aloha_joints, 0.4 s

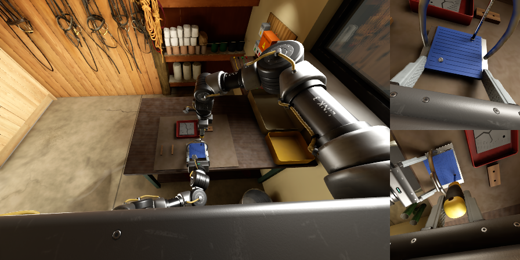R joints 91 1 -123 79 -58 7 -95, 541 -60 208, 0 0 -100, 100 -9 0, 32. L joints 12 -6 -79 63 61 -38 -152, 458 -33 33, 82 0 -57, 0 -100 1, 101. Torso joints 935. Base. Head -2 55. Camera 122 -3 819, 57 -2 -82, -4 -100 0
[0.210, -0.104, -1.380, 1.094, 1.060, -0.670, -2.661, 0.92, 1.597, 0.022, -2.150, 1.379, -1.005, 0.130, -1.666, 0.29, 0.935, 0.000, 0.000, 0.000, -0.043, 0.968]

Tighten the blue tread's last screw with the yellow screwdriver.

[0.210, -0.106, -1.381, 1.093, 1.064, -0.671, -2.665, 0.83, 1.499, 0.073, -1.957, 1.341, -1.171, 0.016, -0.820, 0.00, 0.935, 0.000, 0.000, 0.000, -0.044, 0.967]
